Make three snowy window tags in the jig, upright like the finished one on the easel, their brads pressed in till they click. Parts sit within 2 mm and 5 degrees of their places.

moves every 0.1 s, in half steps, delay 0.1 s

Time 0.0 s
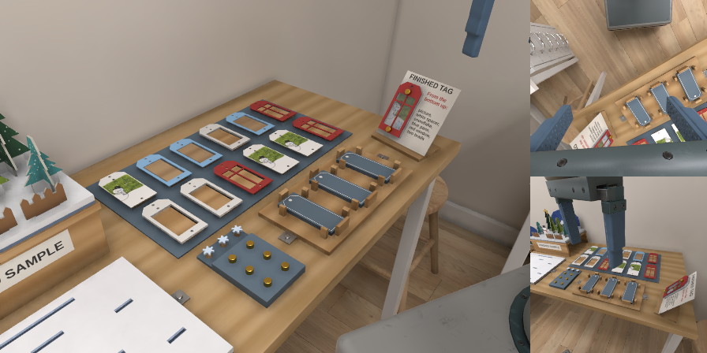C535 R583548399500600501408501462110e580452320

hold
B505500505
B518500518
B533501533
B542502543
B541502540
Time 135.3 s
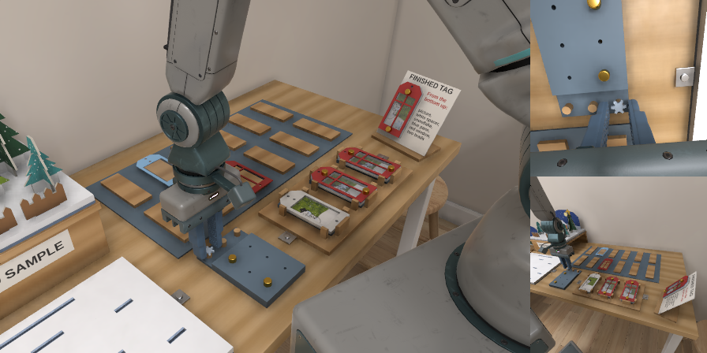C535 R479619374499600501434500425022e509480357

hold
hold
R500500500500498500494
hold
hold
R500500500500502500497
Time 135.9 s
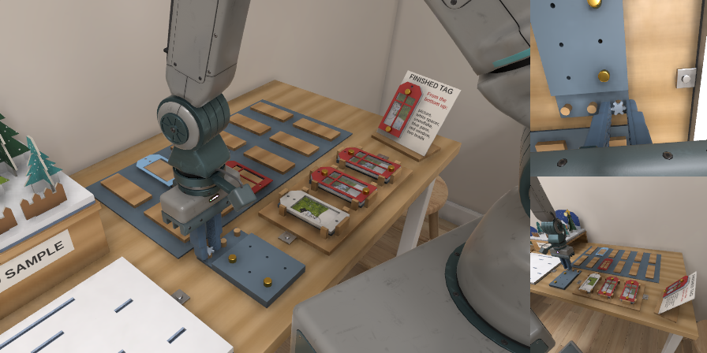C535 R479620374499600501435500424018e509480357

R500494500
R500484500
R511472505
R527464513
R550464527
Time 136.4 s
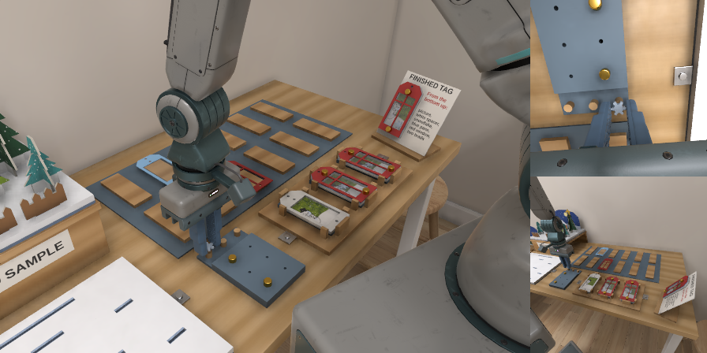C535 R480617374499600501434500424017e511478356

R571470538
R585480546
R589490547
R589498547
R591502548498500499500
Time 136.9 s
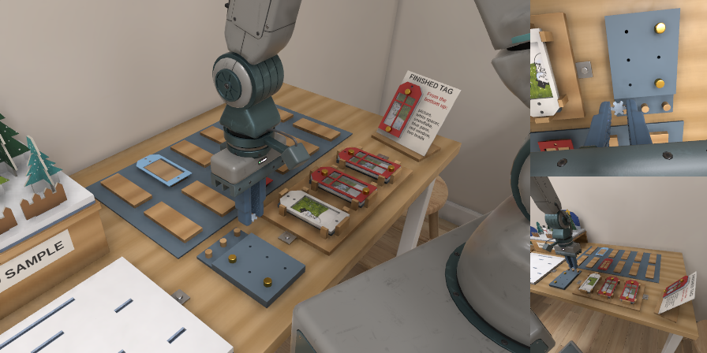C535 R498610384499600501434500424017e525471362

R587506547
R578510543
R562512532
R545514523
R527512513
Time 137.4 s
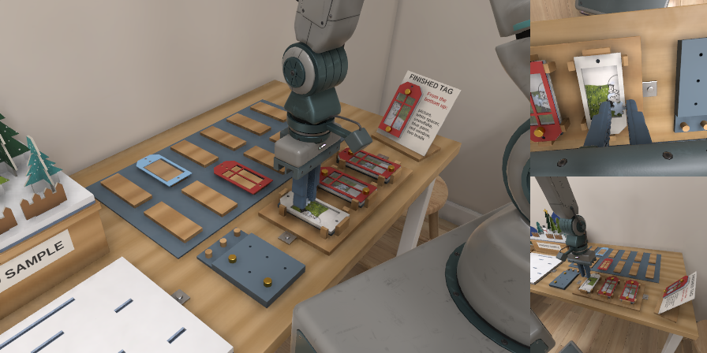C535 R519612396499600500435500424017e537470373

hold
hold
hold
hold
R502508501
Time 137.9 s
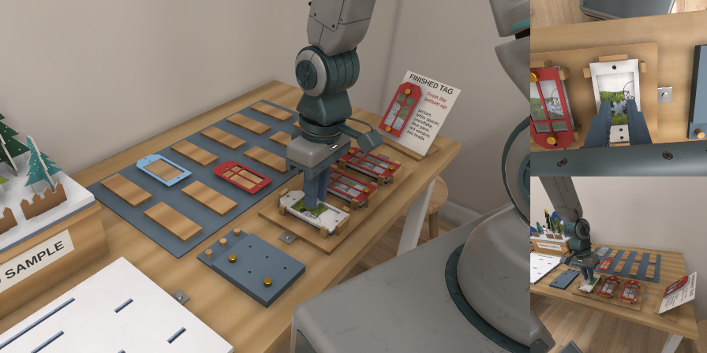C535 R523614397500600501435500424017e539471376

R502518501
R500522500500498500500
R500518500
R500514500
R500510500
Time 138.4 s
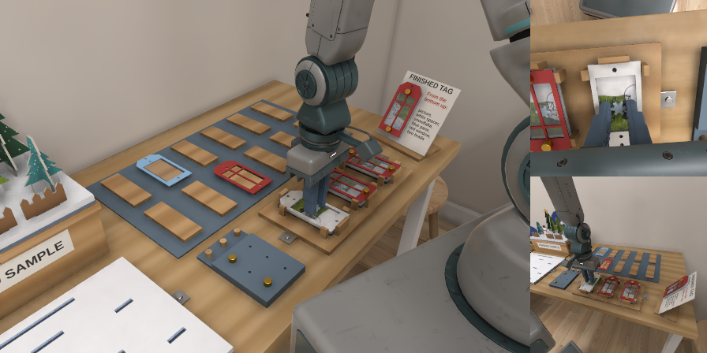C535 R523617398500600501435500424017e537474378

R500506500
hold
hold
R500500500500500500505
hold
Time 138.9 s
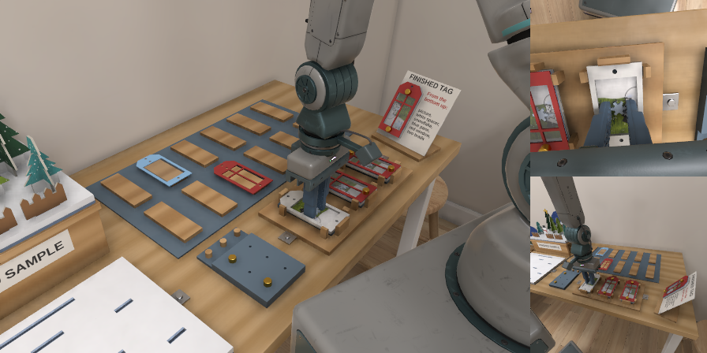C535 R523619398500600501435500424017e536475379

R500498500
R500488500
R497476503
R478466511
R453464524
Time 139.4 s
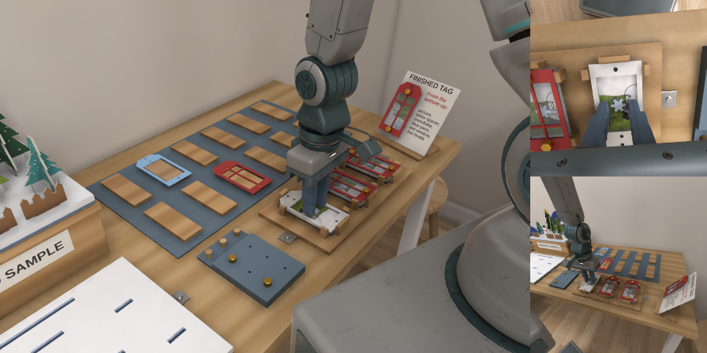C535 R523616398500600501435500424022e537473378

R425472536
R406484546
R397494551
R396498552e448534507
R396500552
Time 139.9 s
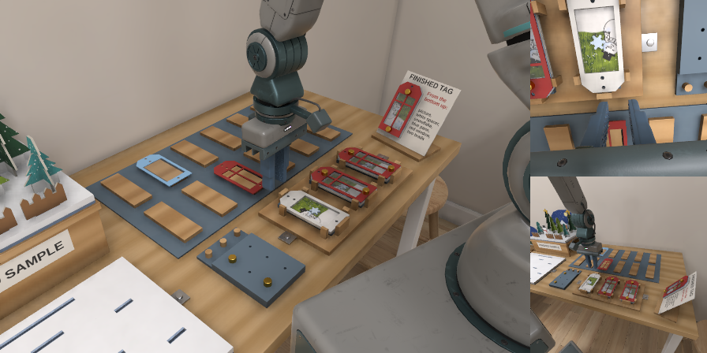C535 R500610409500600500435500424022e528477376

R397500551
R396502552
R396502552
R396504552
R397504551
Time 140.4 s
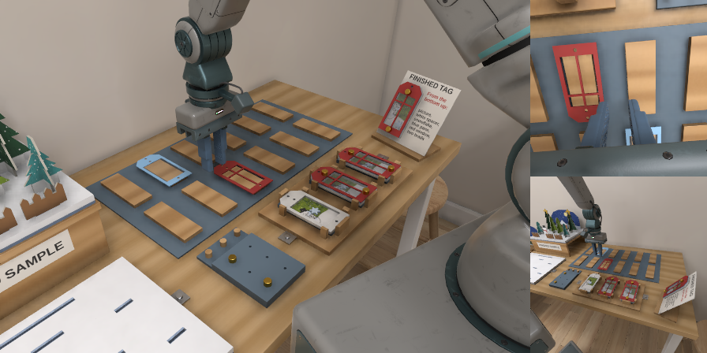C535 R476610421500600500435500424022e517487379

R405510547
R416516541
R440518531
R459518520
R481510509
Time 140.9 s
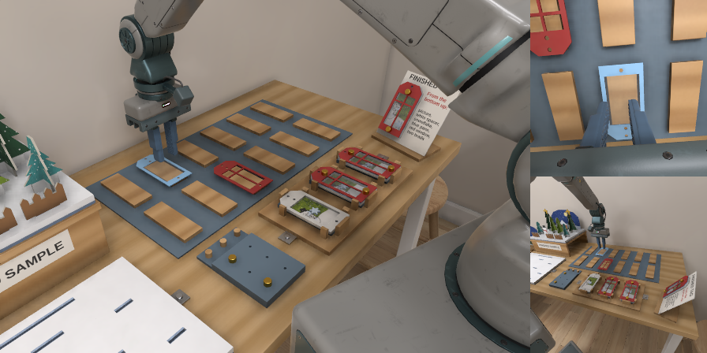C535 R453613432500600500435500424022e506505384

hold
hold
hold
R501504498502502501540
R502508496502500501540
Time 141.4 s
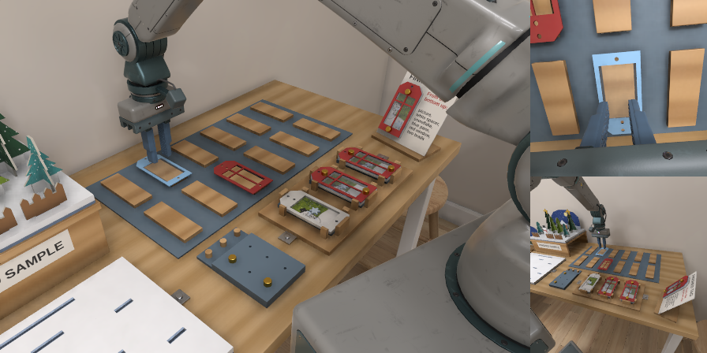C535 R450614433500600500435500424022e505507384

R502512496500500500531
R502514496
R503518499
R501518498
R500518500
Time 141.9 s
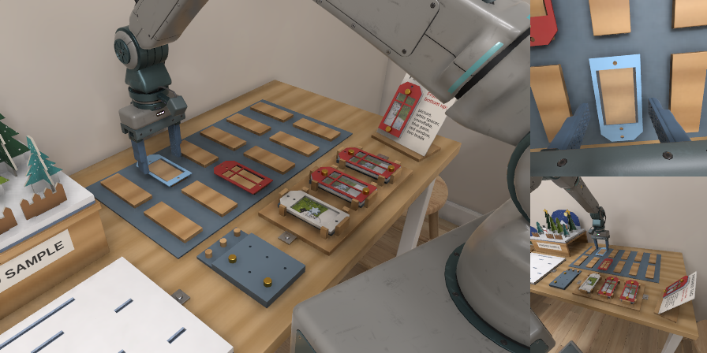C535 R451618432499600501435500424068e504509384

R500514500
hold
hold
hold
R500500500502500501486
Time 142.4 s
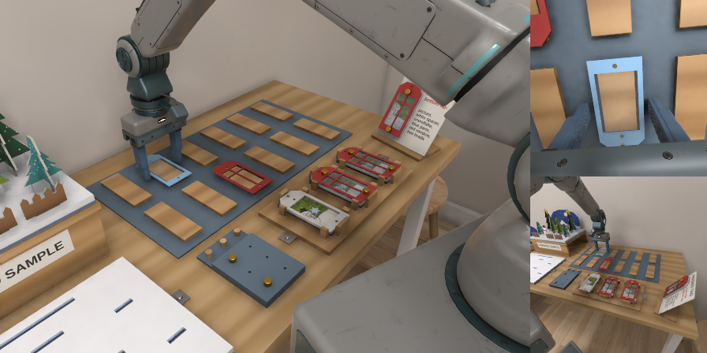C535 R451621432499600501435500424068e504510385

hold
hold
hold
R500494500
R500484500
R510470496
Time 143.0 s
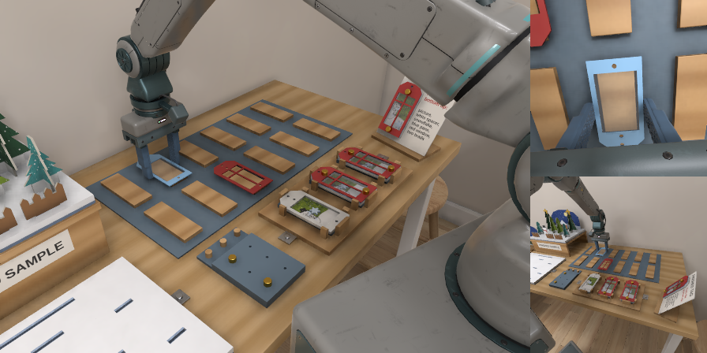C535 R451620432499600502435501424057e504510384

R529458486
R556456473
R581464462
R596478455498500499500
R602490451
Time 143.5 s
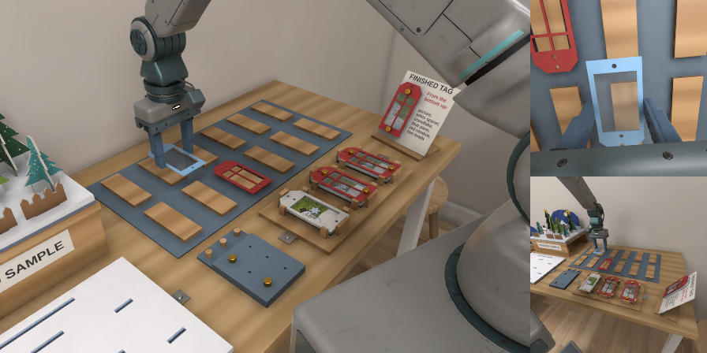C535 R461611427499600502435501424057e511496381

R602496451
R603498449
R605498450
R605500450
R602500451
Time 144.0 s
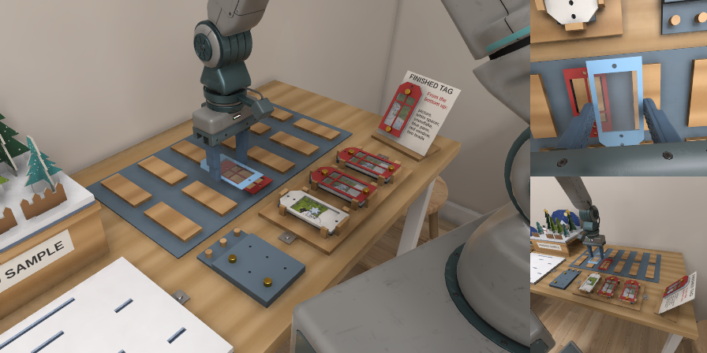C535 R488610414499600501435500424057e524480376

R602500451498500499500
R597502453
R589506457
R573510465
R554510475
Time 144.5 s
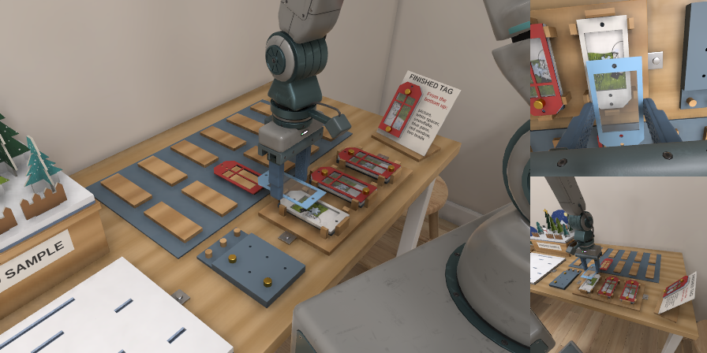C535 R514611402499600501435500424057e536472374

R532508485
hold
hold
hold
R500510500
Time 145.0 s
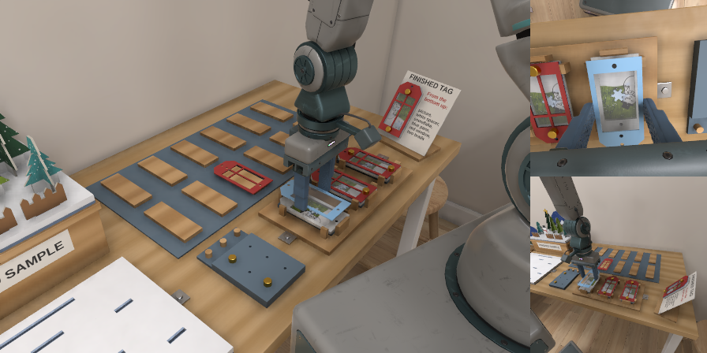C535 R522612399499600501435500424057e539471375

R503520499
R503522499
R501518498
R501514498
R499510502
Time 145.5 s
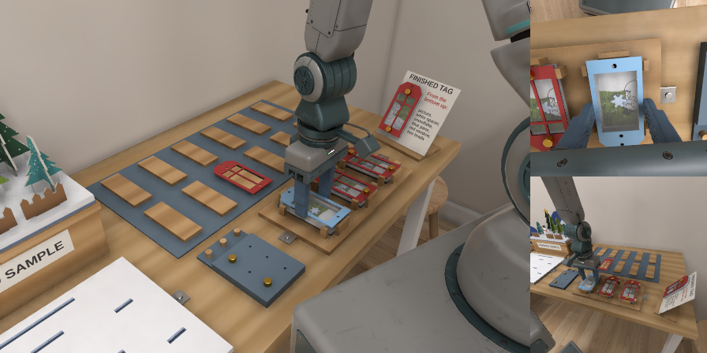C535 R522617398499600501435500424057e536474378

R499506502
hold
hold
R501502498500500500511
hold
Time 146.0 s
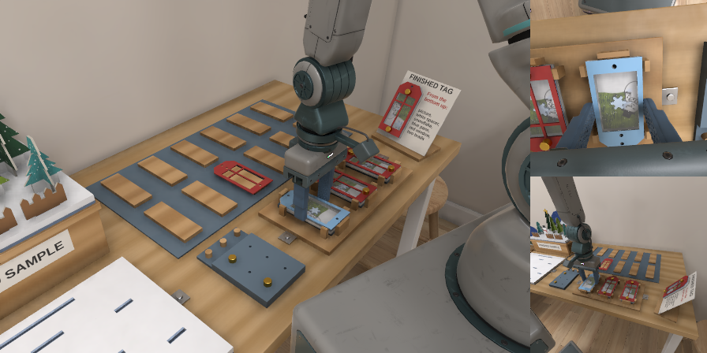C535 R522618398499600501435500424057e536475379

hold
R500500500
R500494500
R500482500
R490472509
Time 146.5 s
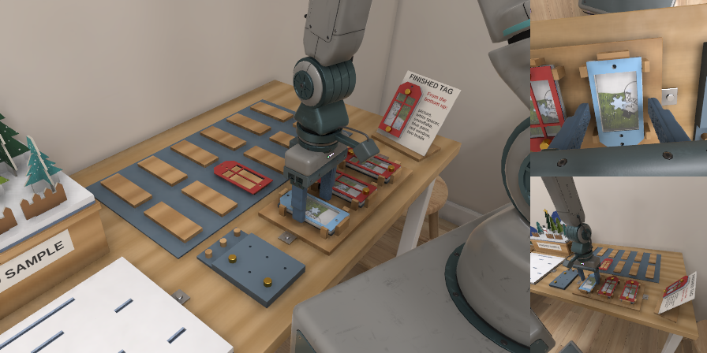C535 R522617398499600501435500424068e536475378

R472468527
R449472546
R431480562
R421490571
R417500576
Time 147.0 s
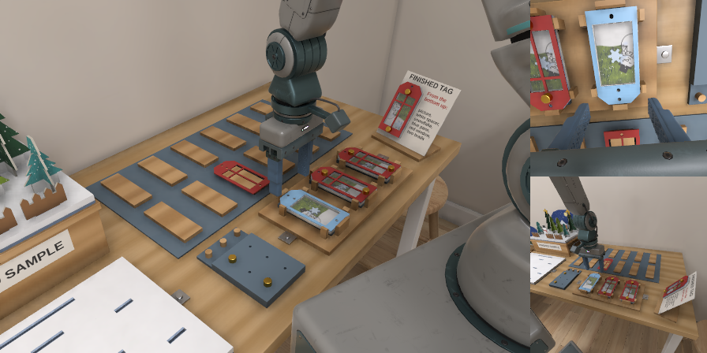C535 R510610409499600501435500424068e536473376

R418508572
R426514565
R442516552
R461518538
R478514521
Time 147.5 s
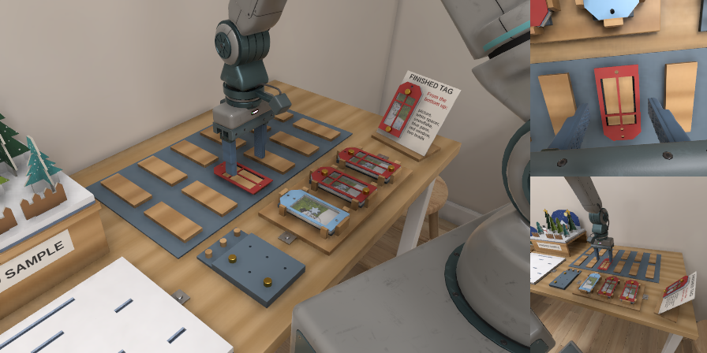C535 R491613426500600500435500424068e525485384

hold
R497500501
R500500500
hold
R500508500
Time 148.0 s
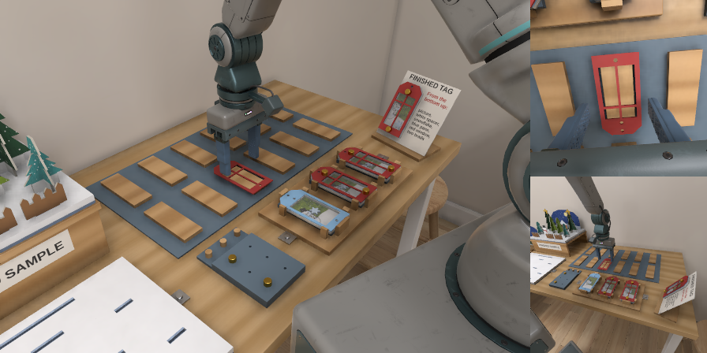C535 R490614427499600501435500424068e525487385

R502522496
R502530496
R501530498
R500520500
hold
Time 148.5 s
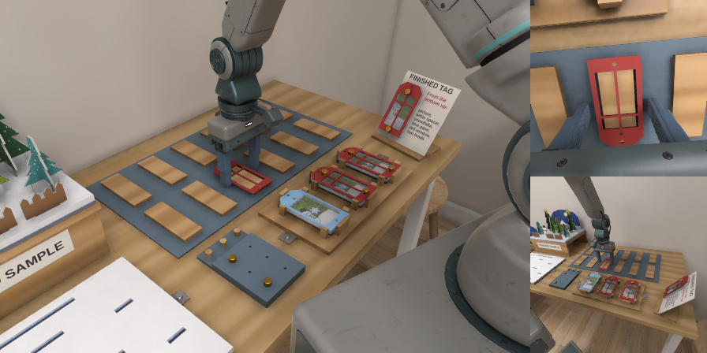C535 R490620427499600501435500424068e523490387

hold
hold
R501500498500500500487
hold
R500500500
hold
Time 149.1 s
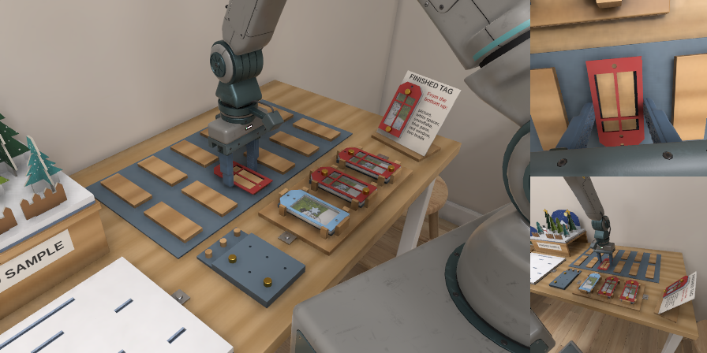C535 R490621426499600501435500424057e523491387

R502494501
R500484500500500500497
R508470492
R524458479
R546456463
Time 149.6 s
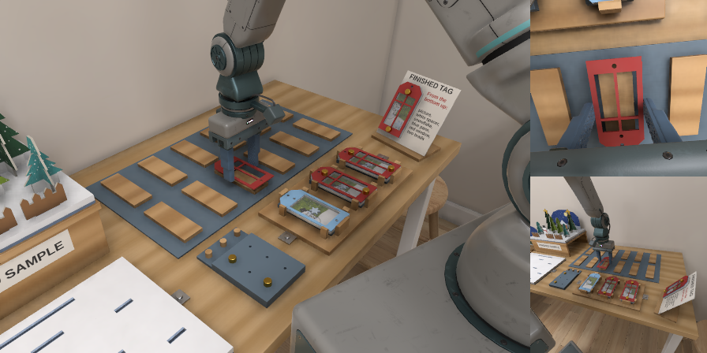C535 R491617425499600501435500424057e524488386

R567464443
R579478429
R583490424
R582500428
R574506435
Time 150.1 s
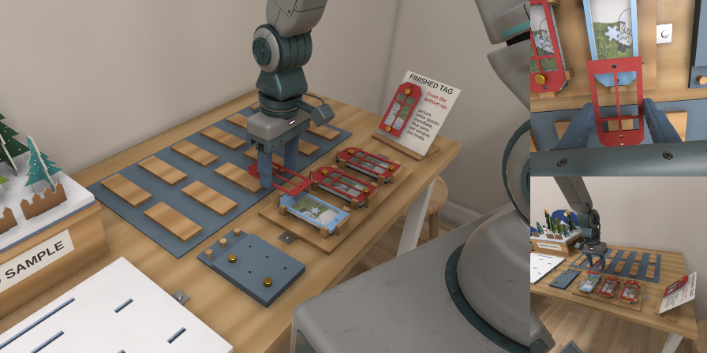C535 R510610409499600501435500424056e534475377

R561508447
R544510462
R527508476
hold
hold
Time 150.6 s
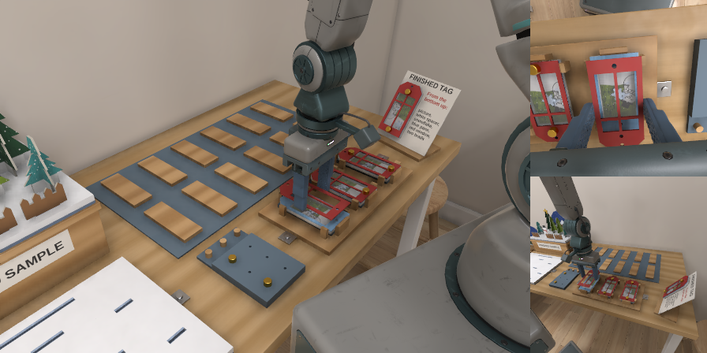C535 R522612398499600501435500424056e539471375

hold
hold
R500510500
R500518500499500497500
R499520502
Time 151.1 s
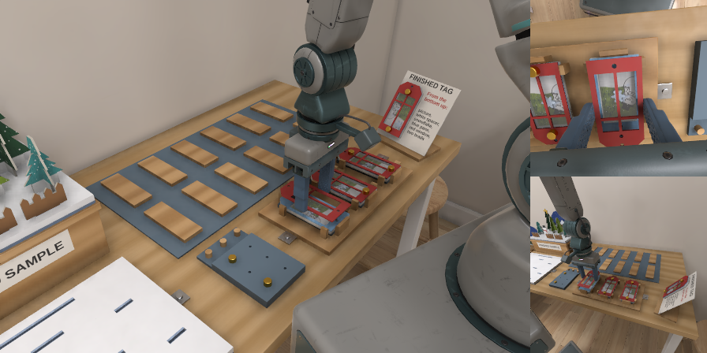C535 R522614398500600500435500424056e537472376

R497516501500500500500
R500514500
R500510500
hold
hold
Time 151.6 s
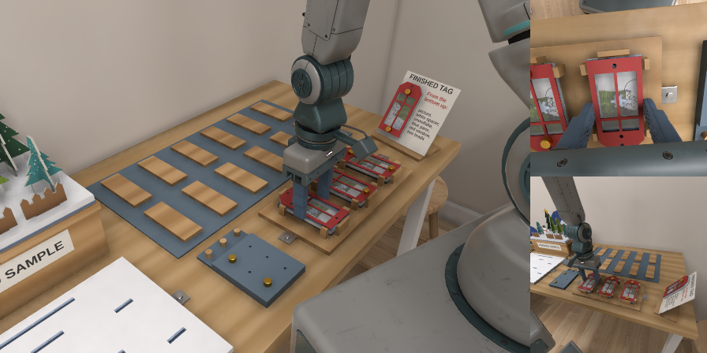C535 R522617399500600501435500424057e536474378

R500502500500500500508
hold
R501500498
R500488500
R497476497
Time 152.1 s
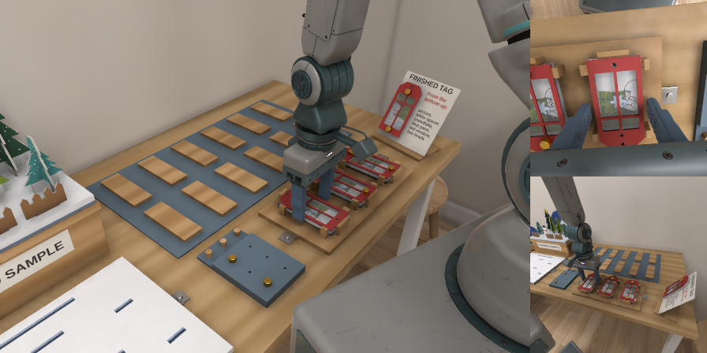C535 R522617399500600501435500424065e536474378

R481470483
R460470466
R436478450
R422486438
R415494433
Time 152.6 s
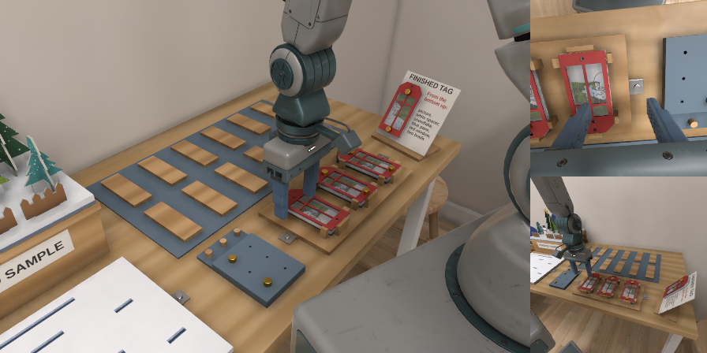C535 R510610389500600501435500424065e531470366

R415500433
R422506438
R430510445
R448512457502502501500
R466512471
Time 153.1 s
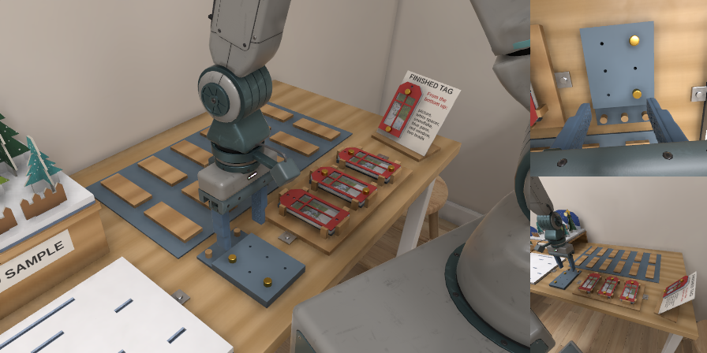C535 R491612374500600501435500424065e520471356

R484508487499500502500
hold
hold
hold
R501504498500500500460
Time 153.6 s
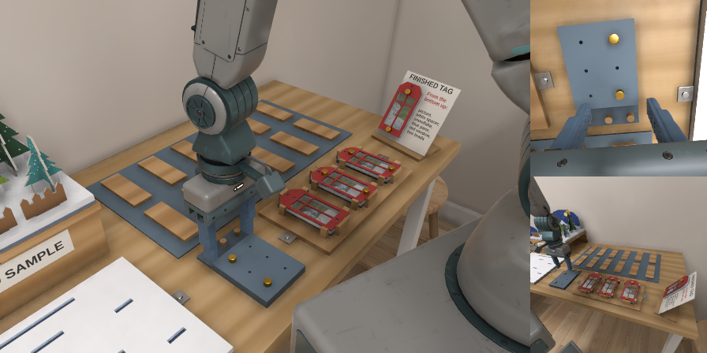C535 R488613371499600501434500425065e516473354

R501508498
R501512498
R501514498
R501518498
R501522498
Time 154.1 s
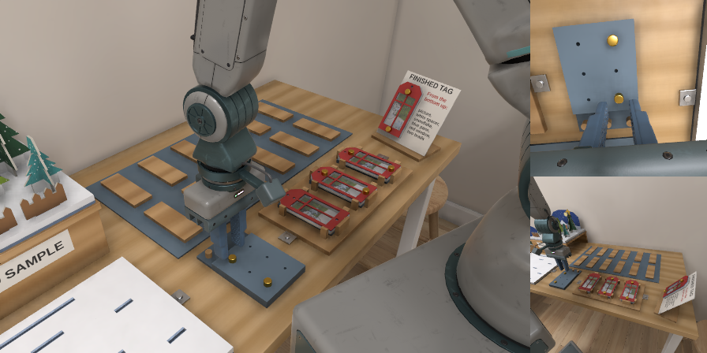C535 R488616371499600501434500425025e515474355

R500520500
R500514500
R502508501
hold
R500500500
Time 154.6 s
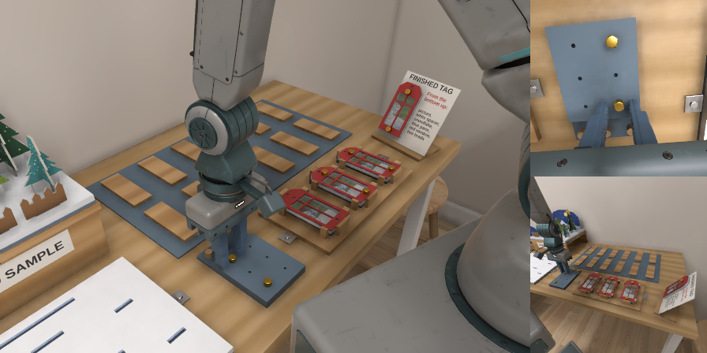C535 R488620371499600501434500425025e512477357

hold
R500500500500500500476
hold
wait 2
R500496500
R500480500
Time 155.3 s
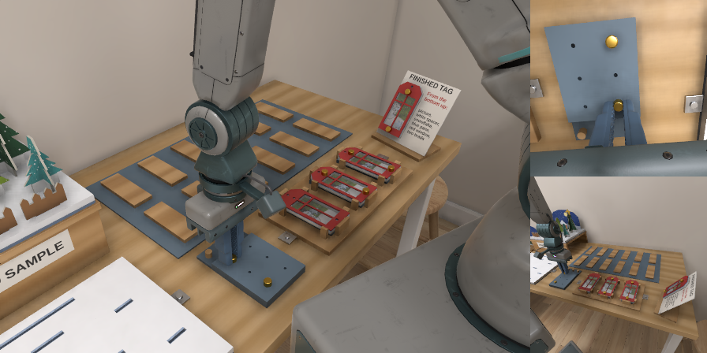C535 R488620371499600500434500425010e512478357

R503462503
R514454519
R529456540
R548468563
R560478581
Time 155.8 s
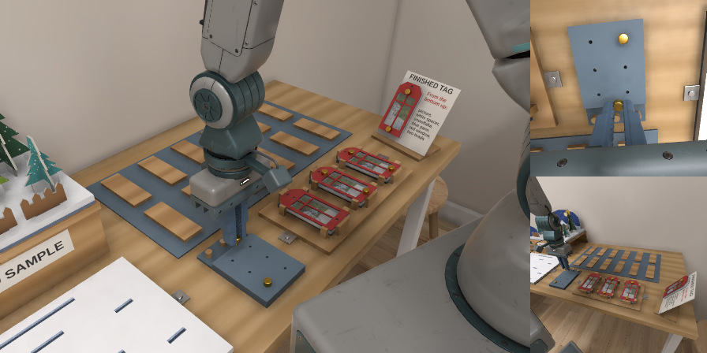C535 R491611375499600501434500425010e520471356

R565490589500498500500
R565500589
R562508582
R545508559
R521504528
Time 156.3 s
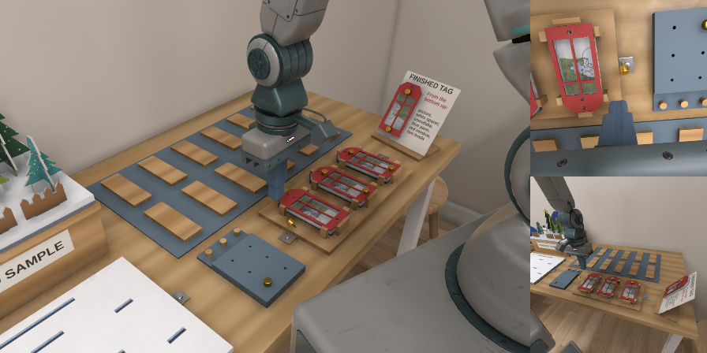C535 R508609397499600501435500424000e532470369

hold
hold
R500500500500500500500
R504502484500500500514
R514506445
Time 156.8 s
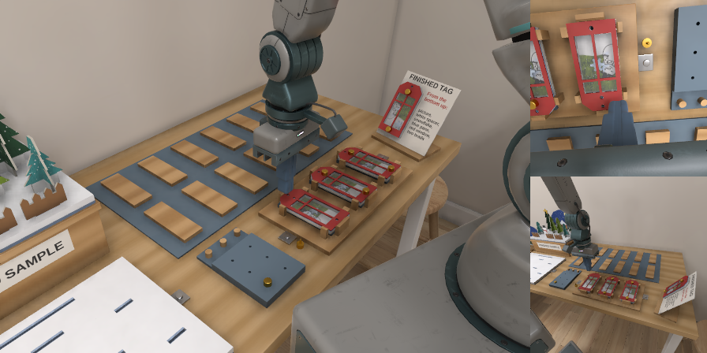C535 R510609400499600501435500424000e534471371

R520516415498500499500
R521530413
R516534435
R507520466
hold
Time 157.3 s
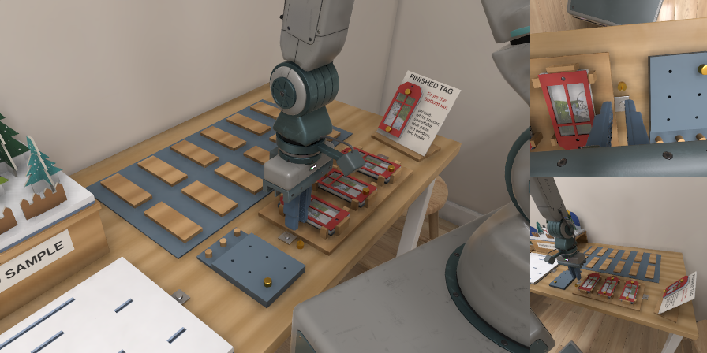C535 R515616382500600500435500424014e529472368

hold
hold
R500500500
hold
R500508500501500498500
R502516501
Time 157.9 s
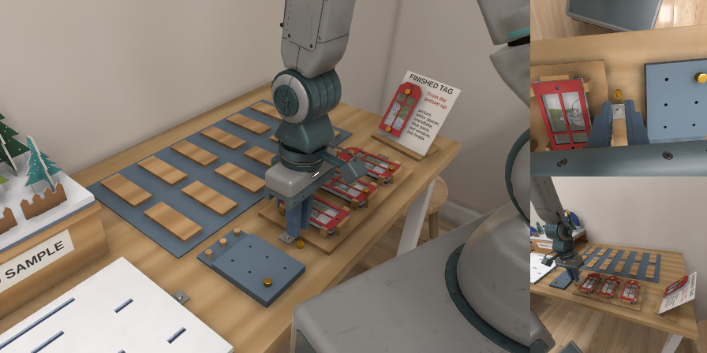C535 R515616382500600500435500424014e529471368

R502520501
R503520499
R500516500
R500512500
hold
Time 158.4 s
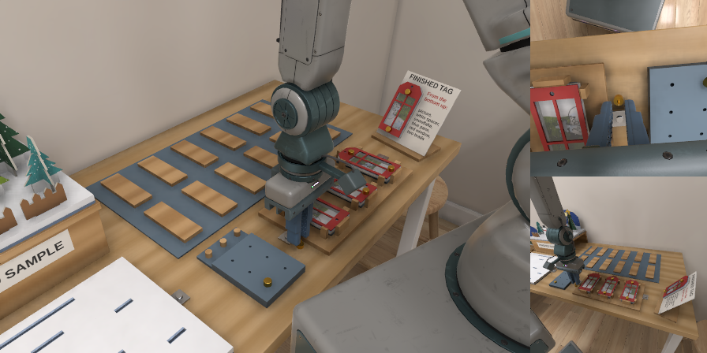C535 R515620382500600500435500424014e525475371

hold
R500500500
hold
R500500500500500500486
hold
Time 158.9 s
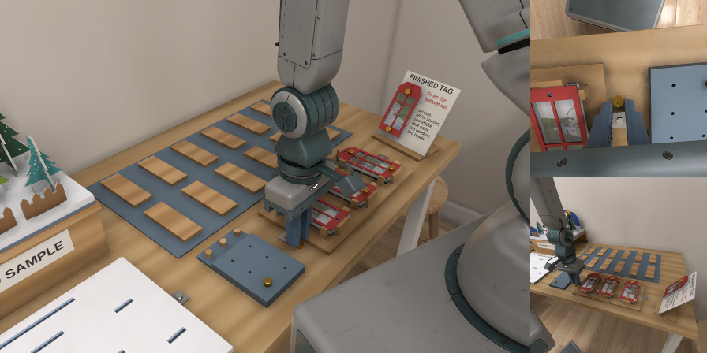C535 R515621382500600500435500424012e525476371

hold
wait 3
R499498497
R496496494
R493498491
R491500490
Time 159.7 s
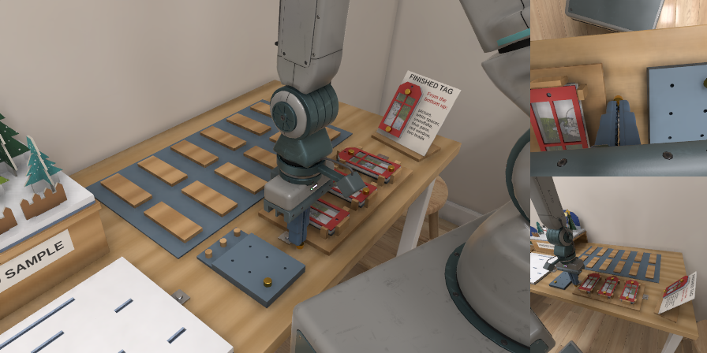C535 R514621381500600500435500424002e525475370

R492502492
R496502494
R497502497
hold
hold
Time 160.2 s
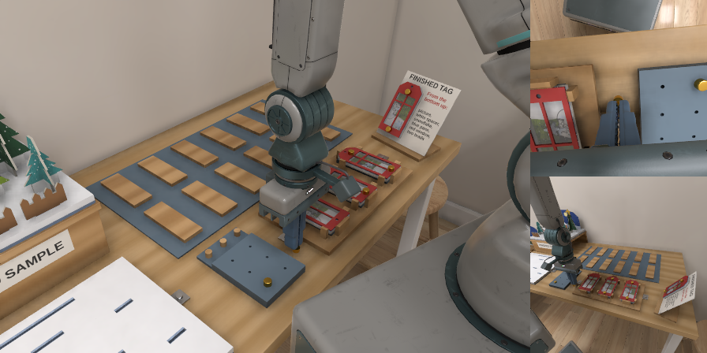C535 R513621379500600500435500424002e523476369

hold
R500500500500500500510
hold
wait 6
R499500502
R496498505
